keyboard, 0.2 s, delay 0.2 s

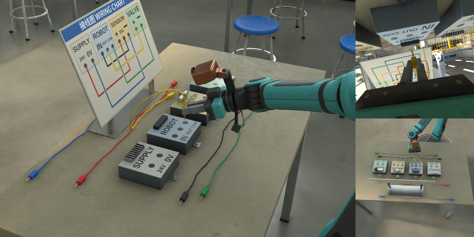R 32 715 1159, -90 36 23, -25 0 -97, 12. Camera 835, 0 54 84, 100 -1 0

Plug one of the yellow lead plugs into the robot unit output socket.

> a5 f11 w1 x11
